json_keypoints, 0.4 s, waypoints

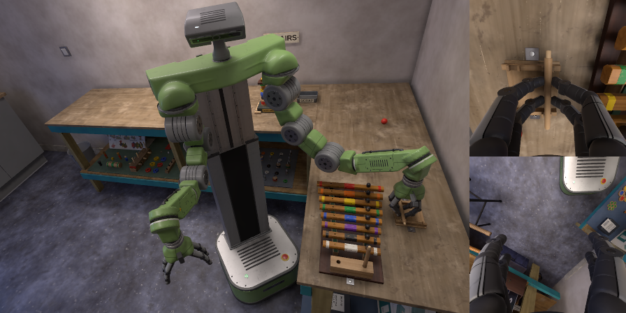R 387 -360 102, 0 0 -100, 0 100 0, 126, tips 18 -74 147, 18 74 147, -18 74 147, -18 -74 147. L 511 449 38, 0 0 -100, -62 -78 0, 7, tips 19 11 146, 18 -11 146, -18 -11 147, -18 12 146. Base. Camera 963 -277 955, -75 21 -62, 38 91 -15
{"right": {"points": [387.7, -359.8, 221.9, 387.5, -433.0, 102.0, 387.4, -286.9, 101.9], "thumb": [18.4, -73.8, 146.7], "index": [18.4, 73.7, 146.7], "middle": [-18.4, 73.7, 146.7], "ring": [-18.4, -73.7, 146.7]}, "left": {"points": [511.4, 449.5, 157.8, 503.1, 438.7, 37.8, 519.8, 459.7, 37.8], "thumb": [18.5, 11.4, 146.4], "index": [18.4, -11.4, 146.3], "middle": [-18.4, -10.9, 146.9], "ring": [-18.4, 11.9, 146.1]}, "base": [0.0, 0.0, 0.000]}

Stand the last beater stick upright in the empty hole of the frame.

{"right": {"points": [387.5, -360.3, 221.9, 387.2, -433.3, 101.9, 387.1, -287.2, 102.0]}, "left": {"points": [529.4, 425.7, 201.4, 519.2, 430.5, 81.5, 534.8, 443.0, 82.4], "thumb": [18.5, 0.0, 141.7], "index": [18.4, 4.6, 139.9], "middle": [-18.4, 5.7, 139.3], "ring": [-18.4, -1.8, 140.5]}, "base": [0.0, 0.1, 0.000]}
